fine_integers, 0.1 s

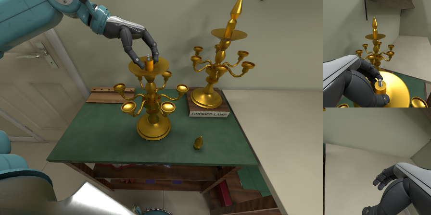R 455 -332 294, 6 12 -99, 91 -41 0, 52, tips 15 13 124, 24 80 125, 6 80 125. L 468 220 326, -19 -60 -78, -94 35 -4, 32, tips 16 -24 124, 24 -70 126, 6 -70 125. Base. Camera 172 34 488, 63 30 -72, 43 -90 0
45465,-33198,29441,-25747,-16663,-1724,5236,1529,1288,12442,2415,8045,12534,590,8003,12518,46773,21953,32626,14458,-21079,5537,3158,1568,-2356,12427,2373,-7048,12593,628,-6979,12544,0,0,0

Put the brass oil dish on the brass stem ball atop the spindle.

45470,-33192,29450,-25748,-16664,-1724,5226,1538,1276,12439,2413,8064,12535,586,7958,12513,46798,21981,32615,14464,-21076,5539,4016,1568,-1956,12427,2369,-7544,12516,628,-7479,12544,-16,17,0
